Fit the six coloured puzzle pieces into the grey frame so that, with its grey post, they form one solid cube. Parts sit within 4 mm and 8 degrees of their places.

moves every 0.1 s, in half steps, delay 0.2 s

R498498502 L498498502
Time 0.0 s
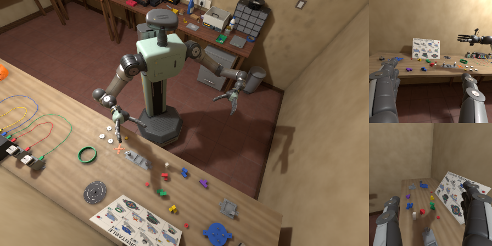C559 R456704355565508425426486434126t500425645i523574647m500574647r477574647e385758446 L595716421439507421421497561126t500576645i523426647m500426647r477426647e608744538

hold
R498494502
R500490502e502492500 L500500502e498494500
R500486502e502488502 Le496490502
R498484502e502486502 Le496488504
R498482502e500484500 Le496488504
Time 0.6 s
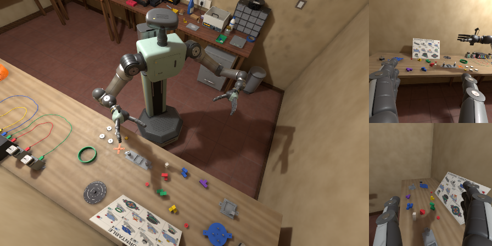C559 R456702355565508425426486434126t500425645i523574647m500574647r477574647e385756445 L595716421439507421421497561126t500576645i523426647m500426647r477426647e608742539

R498478502e500478498 Le494484504
R498474502e502474500 Le494482504
R498470502e502472500 L498500502e492478504
R500468502e502470500 Le492476506
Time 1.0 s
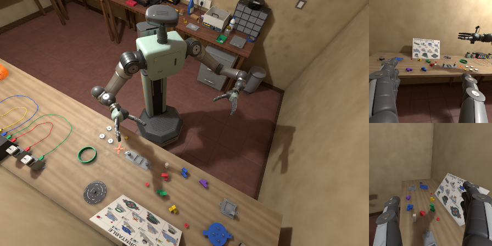C559 R456698355565508425426486434126t500425645i523574647m500574647r477574647e385751446 L595716421439507421421497561126t500576645i523426647m500426647r477426647e607739540

R500466502e500468500 Le492474506
R498462502e500464498 L500500502e492472504
R498460502e500462500 Le492470504
R498458502e502460500 Le492468504
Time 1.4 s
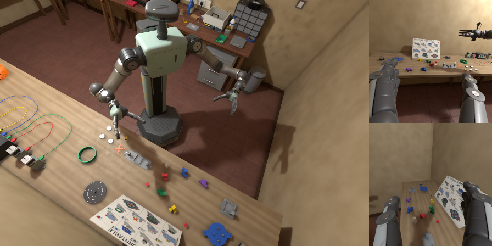C559 R456690355565508425426486434126t500425645i523574647m500574647r477574647e385744445 L595717421439507421421497561126t500576645i523426647m500426647r477426647e605734541

R498458502e502460500 Le492466504
R500456502e500458498 Le494466504
R500454502e498456496 Le494464502
R498454502e498456496 Le494466502
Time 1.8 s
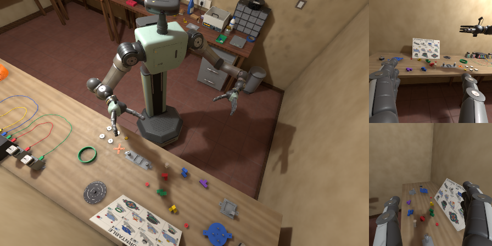C559 R456681355565508425426486434126t500425645i523574647m500574647r477574647e385735445 L595717421439507421421497561126t500576645i523426647m500426647r477426647e603726543

R498454504e498456496 Le494466500
R498454504e498458496 L500500502e494466500
R498454502e500458496 Le496466500
R500454502e500456496 Le496464498
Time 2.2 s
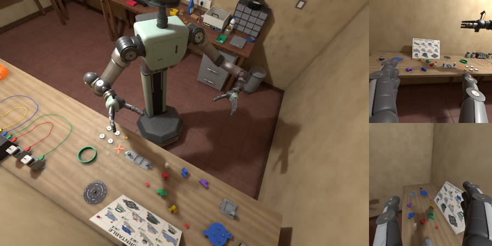C559 R456671356565508425426486434126t500425645i523574647m500574647r477574647e385725445 L595717421439507421421497561126t500576645i523426647m500426647r477426647e601719544

R500456502e500458498 Le496464498
R498458502e500458498 Le496464498
R498458502e500460500 L500498502e498464496
R498460502e502460502 Le498462496
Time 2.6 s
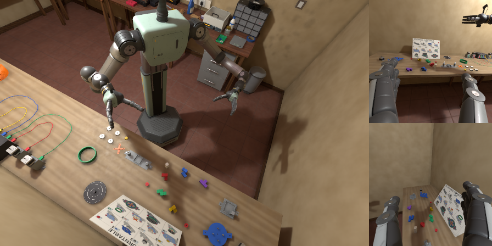C559 R456662355565508425426486434126t500425645i523574647m500574647r477574647e384717444 L595717421439507421421497561126t500576645i523426647m500426647r477426647e600713544

R498464502e504464504 Le498462494
R498464502e506464506 Le498462494
R500466502e506466506 Le498464492
R500470504e504472504 Le498470492
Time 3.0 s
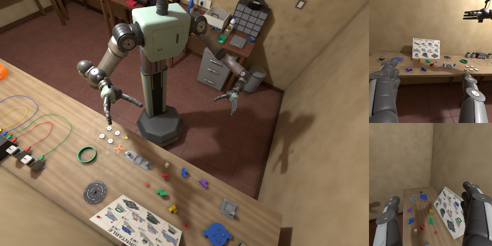C559 R456653355565508425426486434126t500425645i523574647m500574647r477574647e385707445 L595717421439507421421497561126t500576645i523426647m500426647r477426647e600702543

R498474504e502476500 Le500476494
R498476502e500478498 Le500480494
R498478502e500480498 L500496502e500482494
R498482502e500484498 Le500486496
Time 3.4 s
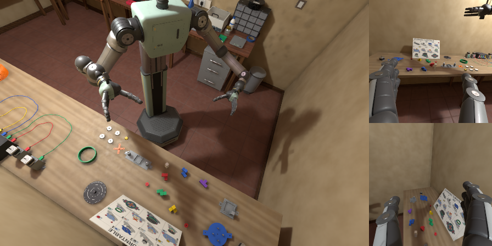C559 R456648356565508425426486434126t500425645i523574647m500574647r477574647e386702446 L595717421439507421421497561126t500576645i523426647m500426647r477426647e599698542

R498486502e500488498
R498488502e500490498
Re500494498
hold
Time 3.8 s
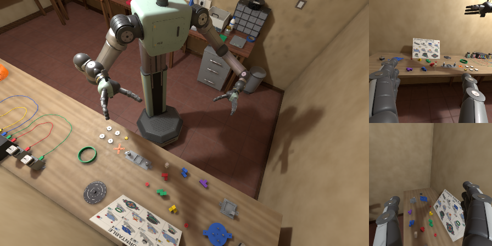C559 R456644355565508425426486434126t500425645i523574647m500574647r477574647e386698446 L595717421439507421421497561126t500576645i523426647m500426647r477426647e599694541

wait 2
B500501498
B501502493
B503504486
B505507478
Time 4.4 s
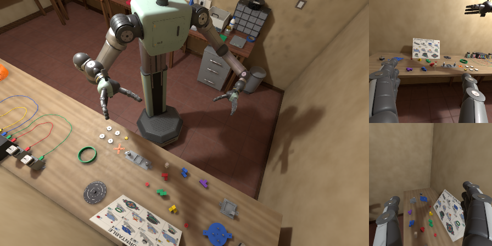C559 R455644356565508424425486435126t500425645i523574647m500574647r477574647e385698447 L595717420439507421421497561126t500576645i523426647m500426647r477426647e600694540

B507510471
B509511465
B510513457
B511515451
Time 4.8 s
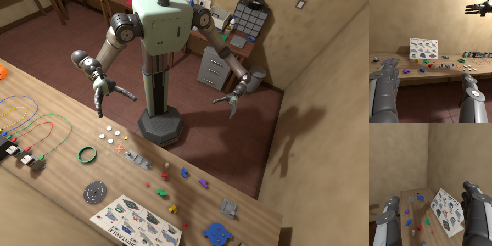C559 R449644357560508421422487439126t500425645i523574647m500574647r477574647e385698452 L592716413434507425425497566126t500576645i523426647m500426647r477426647e604694533

B513517445
B514518441
B515520434
B516522431
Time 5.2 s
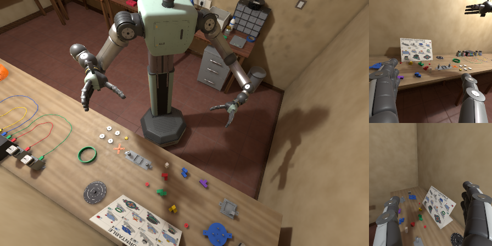C559 R434644362548508413414486451126t500425645i523574647m500574647r477574647e384698465 L584716397424507436435497576126t500576645i523426647m500426647r477426647e613694513

B517523427
B518523424
B519523422
L498498502 B519524420
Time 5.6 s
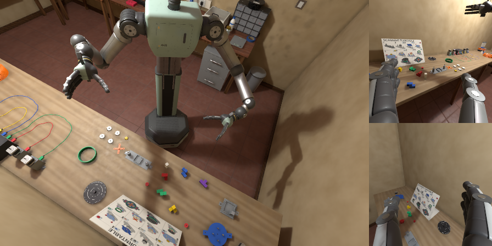C559 R412644375525508404404486474126t500425645i523574647m500574647r477574647e389698489 L565717372410507456456497590126t500576645i523426647m500426647r477426647e622694473

B520525417
B520525417
R502498502 B519524419
B519524420
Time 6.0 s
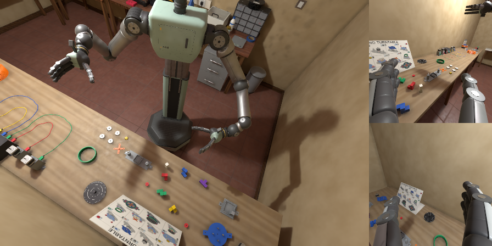C559 R394644390504508400401486495126t500425645i523574647m500574647r477574647e396698505 L544716354403507477477497597126t500576645i523426647m500426647r477426647e622694445

B519524421
B519524422
B518523426
B516522430
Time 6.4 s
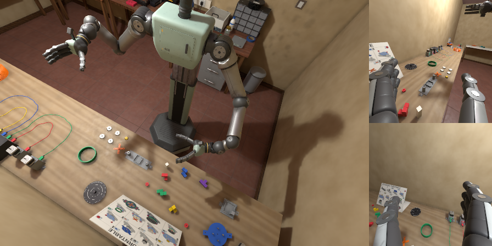C559 R380644412479508403403486520126t500425645i523574647m500574647r477574647e409698523 L515716341400507501501497600126t500576645i523426647m500426647r477426647e614694409

B515520433
B514518438
B514517443
B512516449
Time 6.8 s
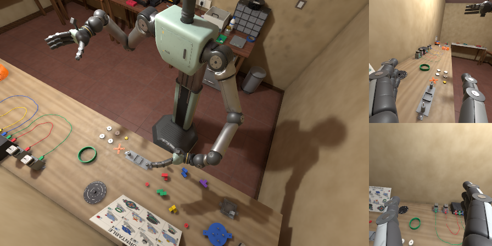C559 R372644434458508410410486541126t500425645i523574647m500574647r477574647e425698536 L488717334403507523523497597126t500576645i523426647m500426647r477426647e599694380

B510514455
B509512461
B507510468
B505508475
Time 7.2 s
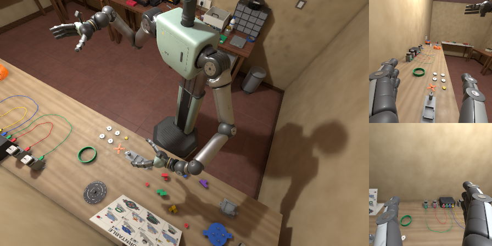C559 R368644452443508418418486556126t500425645i523574647m500574647r477574647e439698544 L466717334409507540540497592126t500576645i523426647m500426647r477426647e582694358

B504506483
B502503490
hold
hold
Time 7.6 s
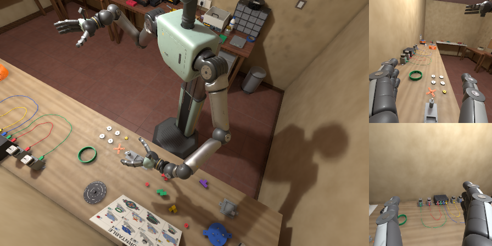C559 R368644460438508422422486561126t500425645i523574647m500574647r477574647e444698545 L457716335411507546546497589126t500576645i523426647m500426647r477426647e576694352

hold
hold
hold
hold
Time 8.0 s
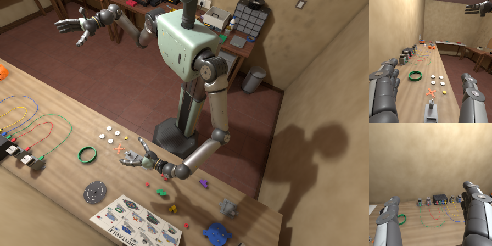C559 R368644461437508422422486561126t500425645i523574647m500574647r477574647e444698546 L457716335412507546546497589126t500576645i523426647m500426647r477426647e576694352

Li500497499r500497499
Li500488494r500488494
Li500486493r500486493
Li500481489r500481489
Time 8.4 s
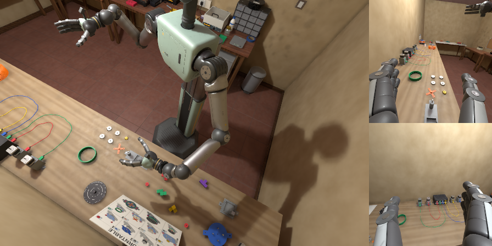C559 R368644460437508422422486561126t500425645i523574647m500574647r477574647e444698546 L457717335412507546546497589126t500576645i523425646m500426647r477425646e576694352

Li500484489r500484489
Li500487491r500487491
Li500491493r500491493
hold
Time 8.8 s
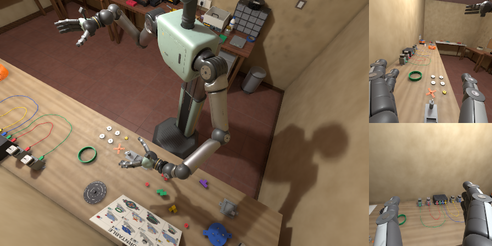C559 R368644460437508422422486561126t500425645i523574647m500574647r477574647e444698546 L457716335412507546546497589126t500576645i523405635m500426647r477405635e576694352

Lt500499500i500497498m500501500r500497498
L510500503504490496500t500495500m500505500
L522504503511478491500t500492500m500508500
L538508504517466487500t500490500m500510500
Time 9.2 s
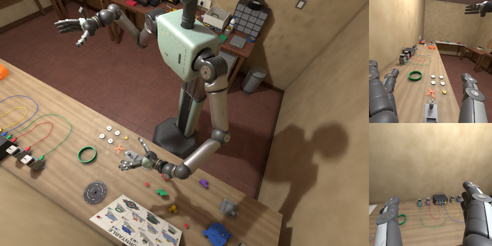C559 R368644460437508422422486561126t500425645i523574647m500574647r477574647e444698546 L457716335411507545545497589126t500575645i523398629m500427647r477398629e578695354

L548512505521458483500t500489500m500510500
L556518505525452478500t500491500m500511500
L558524502525448478500t500492500m500511500
L562528500527446478500t500494500m500511500
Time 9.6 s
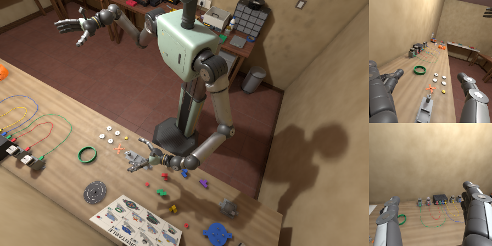C559 R368644460437508422422486561126t500425645i523574647m500574647r477574647e444698546 L465719335403514521518480596108t500564645i523397629m500439647r477397629e593702374

L562528500527446478500t500494500m500511500
L564530502527446476500t500494499m500511500
L564530502527446476500t500493499m500511500
L564532500527446476500t500492499m500512500
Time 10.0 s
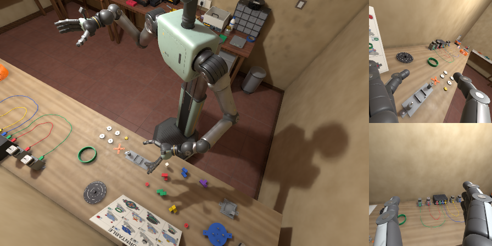C559 R368644460437508422422486561126t500425645i523574647m500574647r477574647e444698546 L479726334406530486474461588088t500557646i523397629m500451647r477397629e602704399

L562532500525448478500t500491500m500512500
L562534498525446476500t500491500m500512500
L564534498527446476500t500491500m500512500
L562536498527446476500t500491500m500505500
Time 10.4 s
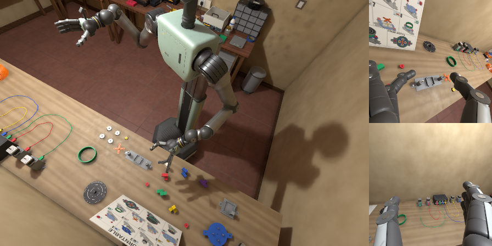C559 R368644461437508422422486561126t500425645i523574647m500574647r477574647e444698546 L492732334422549462439454565069t500550645i523397629m500463647r477397629e603704414

L562536496527448476500t500491500m500506500e461516546
L556532497525452478500t500490500m500504500e458516535
L550530497521456481500t500489500e465514518
L546530495521458481500t500488500e498508474
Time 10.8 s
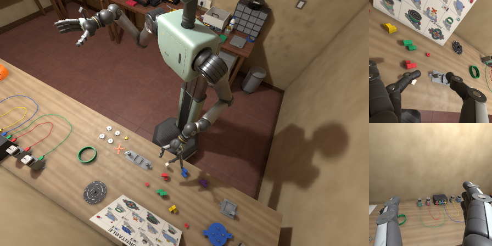C559 R368644461437508423422487561126t500425645i523574647m500574647r477574647e444698546 L506741333452570447413458525050t500540645i523397629m500472647r477397629e596706427

L542528495521460481500t500497499m500507498e544494401
L546530495521460481500t500499500m500501500
L552534493523456481500t500498500
L555536489523450479500t500497500m500501500
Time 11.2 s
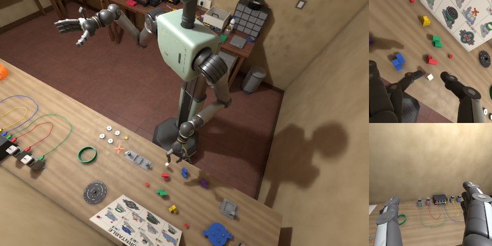C559 R368644461437508422422487561126t500425645i523574647m500574647r477574647e444698546 L516747333480584449405470489035t500530645i523397629m500477647r477397629e596707421

L551534489523450479500t500490498i500503502m500513496r500503502
L542528491521456481500t500499500i500500499m500499500r500500499
L530524498519464485500t500499500i500499499m500498500r500499499
L522518499513474487500t500500501m500492502
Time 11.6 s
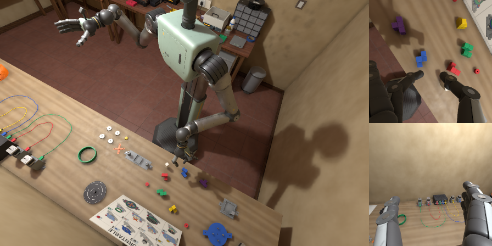C559 R368644460437508422422486561126t500425645i523574647m500574647r477574647e444698546 L528756332509592462413489453029t500527645i523398630m500480646r477398630e601704395

L514510499508486492500
hold
L504500500500498500500
hold
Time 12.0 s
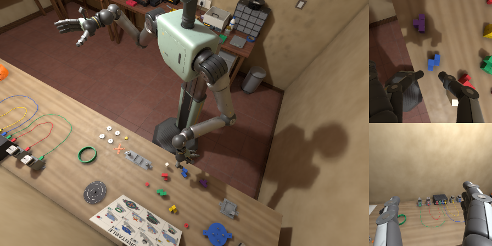C559 R368644460437508422422486561126t500425645i523574647m500574647r477574647e444698546 L533760331525594476424503435030t500525645i523397629m500477646r477397629e596706390

hold
L504512498500502500500
L508534492502504500500
L509548489502504500500
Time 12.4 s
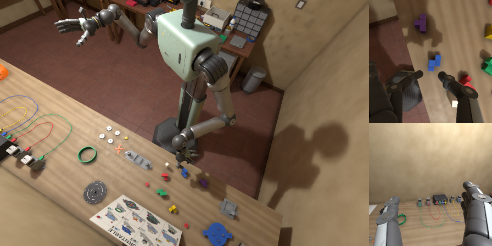C559 R368644460437508422422486561126t500425645i523574647m500574647r477574647e444698546 L534760331525594476424503435031t500525645i523397629m500477647r477397629e595706390

L511554487500504500500
L511550487
L509542489
L509534491
